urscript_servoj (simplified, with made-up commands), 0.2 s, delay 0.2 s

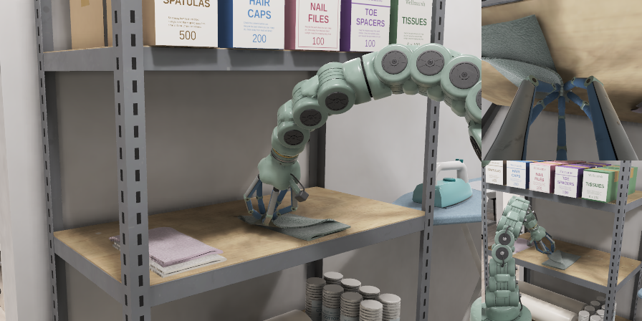R joints -41 9 10 20 -55 19 23, 613 149 989, 55 -21 -81, 75 55 36, 17, tips 0 -12 191, 13 -4 191, 10 14 191, -9 12 191, -12 -4 191. Torso joints 21. Camera -379 970 1329, 79 -59 -16, -60 -80 0
servoj([-0.7182, 0.1527, 0.1722, 0.3509, -0.9582, 0.3375, 0.3995])
rq_move(231)
set_thumb([0.000, -0.012, 0.191])
set_index([0.013, -0.004, 0.191])
set_middle([0.010, 0.014, 0.191])
set_ring([-0.009, 0.012, 0.191])
set_little([-0.012, -0.004, 0.191])
set_torso([0.021])

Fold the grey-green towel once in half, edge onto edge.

servoj([-0.6431, 0.0995, 0.2488, 0.3781, -1.0019, 0.2665, 0.2139])
rq_move(255)
set_thumb([0.000, -0.007, 0.191])
set_index([0.006, -0.002, 0.192])
set_middle([0.007, 0.009, 0.191])
set_ring([-0.006, 0.007, 0.192])
set_little([-0.005, -0.002, 0.192])
